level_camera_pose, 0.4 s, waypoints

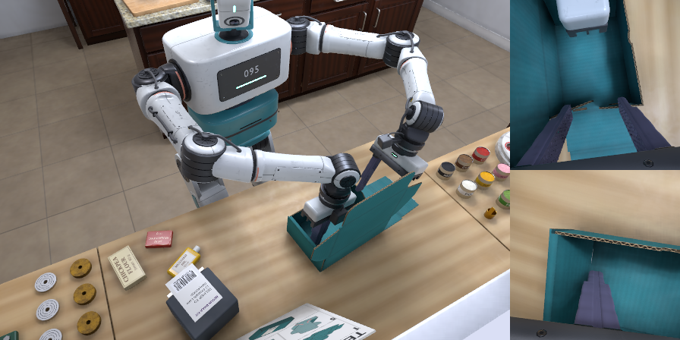R 154 811 461, -12 99 -8, 84 15 53, 0. L 308 744 551, -26 95 -16, -53 0 85, 72. Base. Camera 826, -1 75 66, 100 1 0
R539703365488599492584515553000 L577686388474595484447500585072 B500500500

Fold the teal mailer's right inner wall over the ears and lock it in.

R538706365487599492584515553033 L577690388474596486447498585073
